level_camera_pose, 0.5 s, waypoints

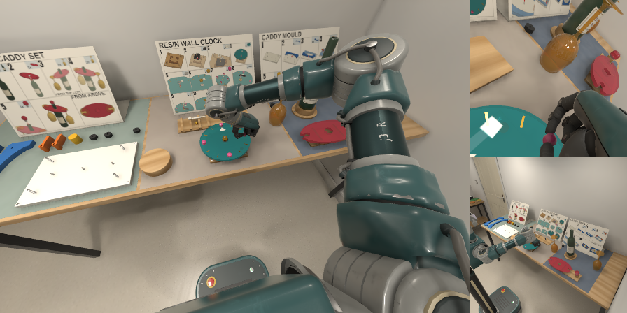R 38 455 446, 0 100 -1, 88 0 48, 4, tips 18 33 106, 21 59 107, 7 45 63, -10 43 56, -22 41 51. Base. Head -14 53. Camera 494, 0 80 60, 100 0 0
R510614361500600499588500548004t500500500i500500500m500500500r500500500l500500500 B500500500 E500500

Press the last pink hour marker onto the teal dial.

R510614361500600498588501548000t501512495i500488496 E501500
